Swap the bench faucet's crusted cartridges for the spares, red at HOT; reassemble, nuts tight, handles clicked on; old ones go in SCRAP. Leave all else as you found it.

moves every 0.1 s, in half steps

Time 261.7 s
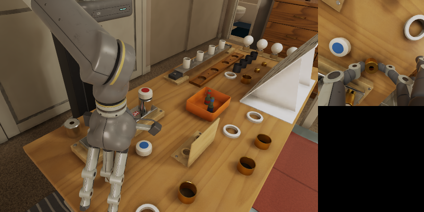C537 R477611334500600500481500402029t500474675i530615665m500526677r470615665e416511404

Ri500492505r500492505
R500498500i500492505r500492505
R500488500500496500500i500492505r500492505
R500472500500488500500i500492505r500492505
R495450504500460500500t500537482i500492504r500493504
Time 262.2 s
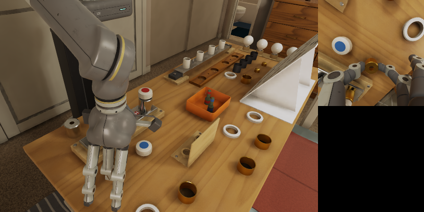C537 R477608334500600500485500401029t500474675i530603673m500526677r470603673e415509404

R490434512500430500500e478454510
R482430518500414500500i500496502e466450517
R476436523500406500500i500496502r500498500e464450517
R471444527501402502500e461452521
R469450533503402501500r500498501e460454524
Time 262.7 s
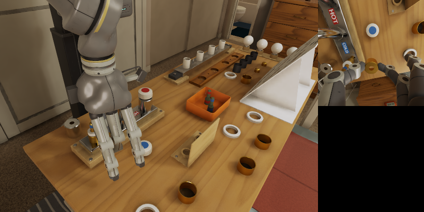C537 R472590339500600499562499422029t500474675i530595676m500526677r470597675e406495409

R462456536503402501500i500499500r500497501e455456526
R459462540501404502500e452458530
R456476542501414502500e450466531
R459492540503428501500e457478525
R473508527503452501500
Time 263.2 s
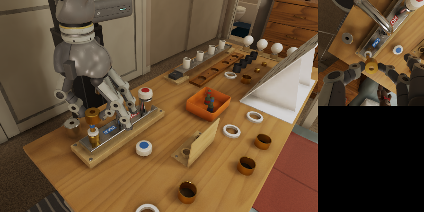C537 R460581350500600499600500496029t500474675i530594676m500526677r470594676e392486417

R489518510500474500500
R499516503500488500500
hold
hold
R496516502
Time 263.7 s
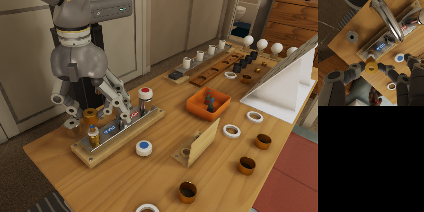C537 R459584351500600499600500509029t500474675i530594676m500526677r470594676e391486417

R494530501
R496540500
R500542500
R501540502e498524492
R500534500
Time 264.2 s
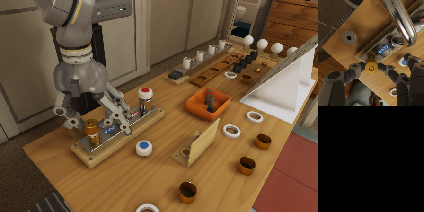C537 R458594351500600500600500508029t500474675i530594676m500526677r470594676e390491415

R500528500
R500520500
R498512501
R497506499
hold
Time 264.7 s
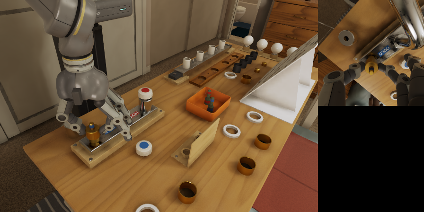C537 R458598352500600499600500509029t500474675i530594676m500526677r470594676e390494414

hold
R498506501501542502500
R498506501501582502500e500500500
R498506501500594500500
R498506501500596500500e497504499
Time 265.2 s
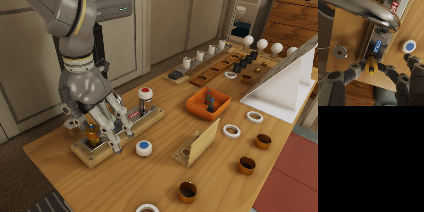C537 R459598352500600499588499452029t500474675i530594676m500526677r470594676e390494414

R498506501501594502500
R498506501500594500500e500502500
R498506501500596500500
R498506501502596499500e499504498
R498506501502596499500
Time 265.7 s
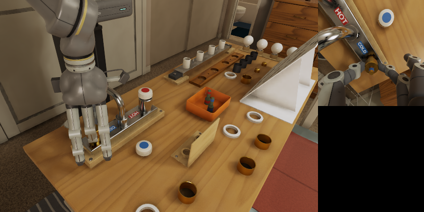C537 R459598352500600499516499401029t500474675i530594676m500526677r470594676e390494414

R498506501502596499500e499506498
R498506501501594502500
R498506501501594502500e500502500
R498506501502596499500
R498506501501596497500e496506500
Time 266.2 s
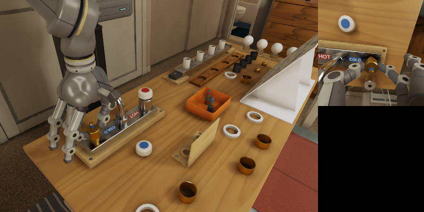C537 R459598351500600499432500427029t500474675i530594676m500526677r470594676e390495414

R498506501500596500500
R498506501502594499500e497506499
R498506501502594499500
R498506501502596499500e496506500
R498506501500596500500
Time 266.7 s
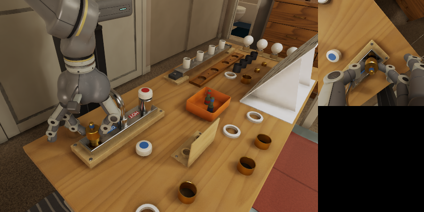C537 R459598351500600500400500509029t500474675i530594676m500526677r470594676e390496414

R498506501500594500500e496508500
R498504501499580498500
R498504501501548497500
R498506501502522499500
R499504503500512500500
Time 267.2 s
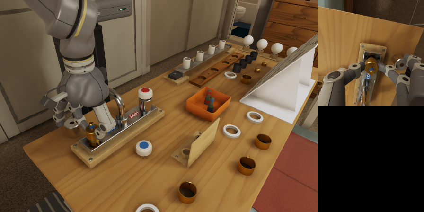C537 R459598351500600500417500556029t500474675i530594676m500526677r470594676e390497413

R499504503500510500500
R501506502499510498500
R501504502499510498500
R498504501500510500500
R500506500500510500500
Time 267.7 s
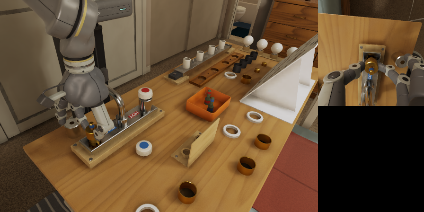C537 R459598351499600500423500564029t500474675i530594676m500526677r470594676e390497414

R501504502499510498500
R499504503499510498500
R500506500500510500500
R500504500500510500500
R501504502500510500500
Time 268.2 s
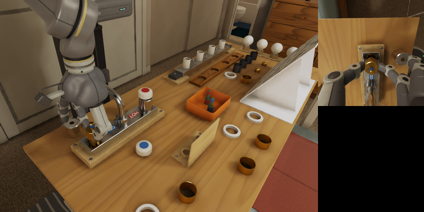C537 R459598351500600500430500571029t500474675i530594676m500526677r470594676e390497414

R500504500499510498500
R500504500499510498500
R501504502500512500500e494508501
R501506502500510500500
R505508506500506500500e484534499
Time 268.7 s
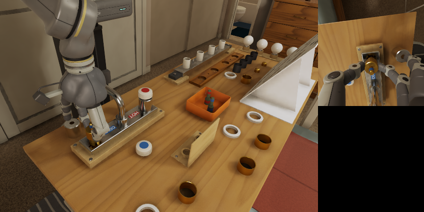C537 R459598351499600500437500578029t500474675i530594676m500526677r470594676e389498413

R511510508500504500500e471590494
R507508505500508500500e467626496
R500504500499514498500e472620502
R498504501499510498500
R498504501
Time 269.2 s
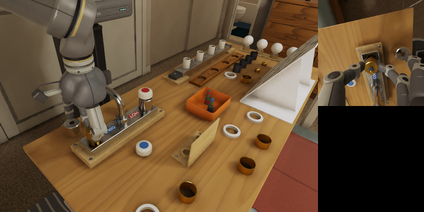C537 R459598351500600500443500582029t500474675i530594676m500526677r470594676e383522413

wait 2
Rt500528488m500458479
R501502502t500508497m500486496
R499502503t500499500m500500501
R499502503499492498500t500498500m500502500
R501502502500456500500t500498500m500503500
R501502502500418500500t500498500m500503500e508438498
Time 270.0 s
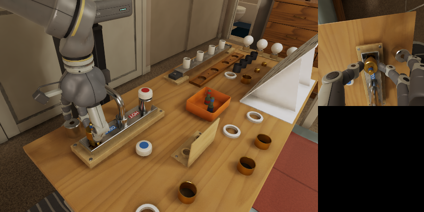C537 R458598351500600500431500573035t500470675i530594676m500528678r470594676e383520413

R501500502500402500500t500498500i500502499m500503500r500502499e516400501
R498500501500400500500e528392502
R498500501500402500500i500507497r500507497e529414504
R499498498500404500500t500499500i500508496r500508496
R499500498502406499500t500499500i500512494m500501500r500512494
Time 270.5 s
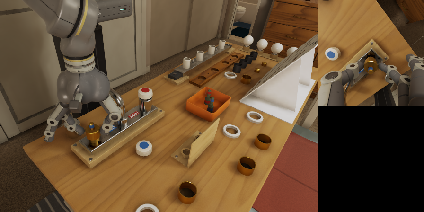C537 R458598351499600499401499486040t500468675i530600674m500531678r470600674e389498414

R500502500502406499500t500498500i500515491r500514492e501492502
R500502500500404500500i500515490r500515490
R501502502500404500500i500513490r500513490e500498500
R501502502500404500500i500510492m500501500r500510492
R500502500500406500500r500507495e499494503
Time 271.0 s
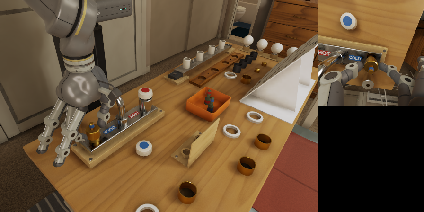C537 R458598351500600500452500412042t500466675i530620660m500532678r470620661e389497414

R500502500500406500500i500504497r500504497
R500502500500404500500e501494502
R500502500500404500500i500501499r500501499
R500502500501404502500e502500499
R500500500501404502500
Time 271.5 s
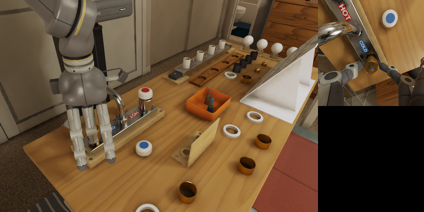C537 R458598351500600500542500409043t500466675i530624657m500532678r470624657e390496414

R500502500500406500500
R500502500500406500500t500503500m500496500e501494502
R500502500500404500500
R499502498500406500500t500504500m500496500e500498500
R500502500500432500500t500504501m500496501
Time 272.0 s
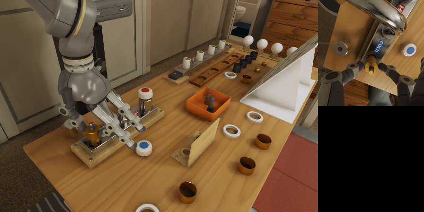C537 R459597351500600500598500479037t500469675i530625657m500529678r470625657e390495414

R500502500500470500500m500496500
R500502500t500504501m500501500
Rt500507498i500498502m500487496r500498502
Rt500520492i500493506m500467486r500493506
R500502500500526500500t500528487i500493506m500455477
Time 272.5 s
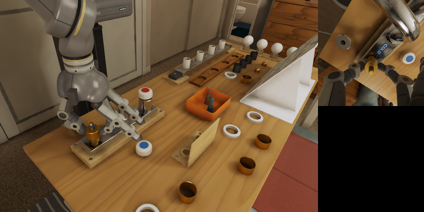C537 R459598351500600500600500493030t500473676i530622659m500526678r470622659e390495414

R500502500500566500500t500525489i500492506m500460481r500492506e500502500
R500500500500590500500t500523490i500492506m500462483r500492506
R500500500500596500500t500522491i500492506m500464484r500492506e498500501
R500500500500596500500i500492505m500464485r500492505
R500500500500596500500t500522492i500492505r500492505e496500502
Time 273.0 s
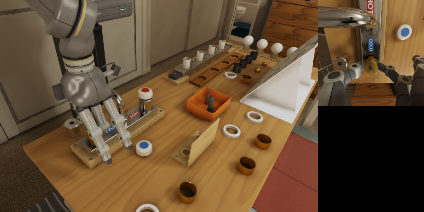C537 R459598351500600500564500423029t500473675i530610668m500526677r470610668e390495414

R500500500500596500500i500492505m500465485r500492505
R497500499500596500500i500492505r500492505e496500502
R497500499500596500500t500521492i500493504m500466486r500493504
R498500501500596500500e496506500
R498500501500596500500m500467486
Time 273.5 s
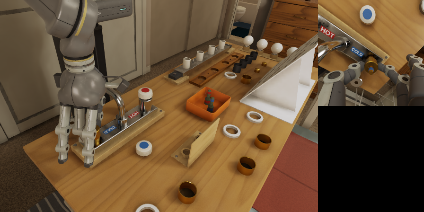C537 R459598351500600500476499403029t500473675i530599675m500526678r470599675e389497414

R498500501500596500500t500520493i500498501m500468487r500498501
R498500501500596500500e498500501
R498500501500596500500
R498500501499596498500i500499500m500469488e494506501
R498500501500596500500
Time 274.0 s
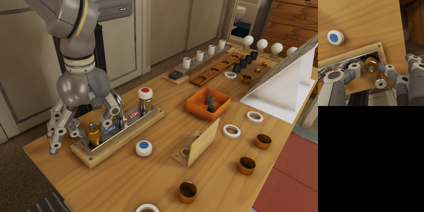C537 R459598351500600499408500461030t500472676i530597676m500526678r470598676e389498414

R498500501502596499500t500519493i500499500m500471489r500499500e496502502
R498500501500596500500t500518493i500498501m500472489
R498500501500596500500m500474490r500499500e496506500
R498500501500584500500t500517494r500498501
R498500501500558500500m500475491
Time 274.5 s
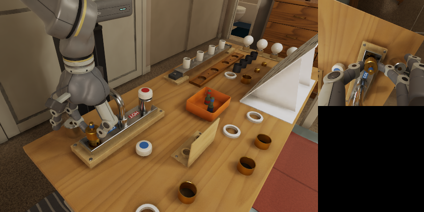C537 R459598351500600500412500548030t500472676i530595676m500525678r470596676e388499414

R498500501500538500500e496508500
R498500501500530500500r500499500e487520502
R498500501500530500500e486522503
R498500501500530500500e488528499
R501500502500530500500e483540502
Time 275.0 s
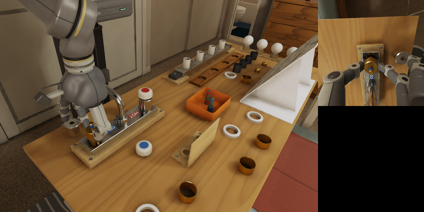C537 R459598351500600500433500574030t500472676i530595677m500525678r470594677e386505413

R500500500498528501500t500512496m500483494e480566501
R498500501498516501500t500503499m500495499
Rt500499500m500501500
R500502500t500498500m500502500
R500502500500490500500t500497500m500503500
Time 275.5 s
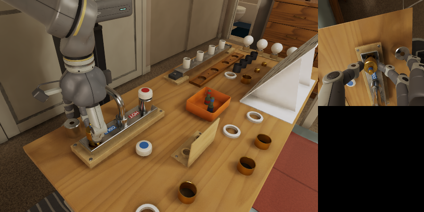C537 R458598351500600500443500582034t500469676i530595677m500527678r470594676e383514413

R500502500500454500500t500496500i500502499m500505500r500502499
R501502502500418500500t500496500i500516491m500505500r500515492e512448501
R501502502500406500500t500498500i500517491r500517491e525416501
R500502500500404500500i500516490r500516490e530422501
R500502500502404499500i500514489r500515489
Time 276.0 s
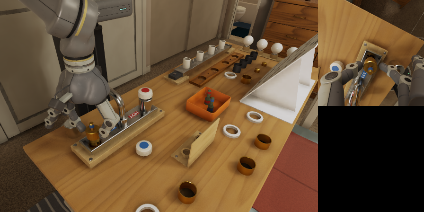C537 R459598351499600499403500525043t500466676i530611668m500533678r470610668e388500414

R500502500502404499500i500512491r500513491
R500500500500404500500i500510492r500510493e501492502
R500500500500406500500r500505496
R500502500500406500500
R500502500500404500500r500501499e499494503
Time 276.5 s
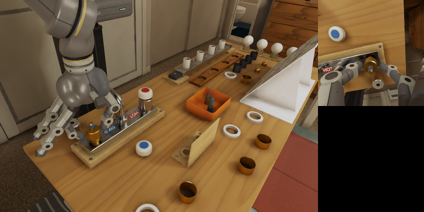C537 R458598351500600499422500437044t500466676i530624657m500533678r470622659e389496414

R501502502500404500500r500504497
R500502500500404500500e500498500
R500502500500406500500r500502498
R500502500501406502500e503496501
R500502500501404502500
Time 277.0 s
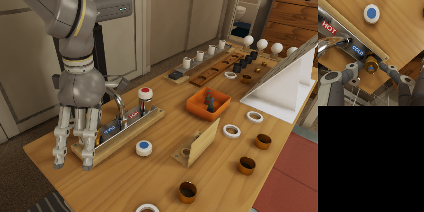C537 R458598351500600500504500400044t500466676i530625657m500533678r470625656e390496414

R500502500500404500500
R500500500500406500500e500498500
R498500501500406500500
R500502500500406500500t500504500m500496500
R500502500500404500500t500505500m500494500e501494502
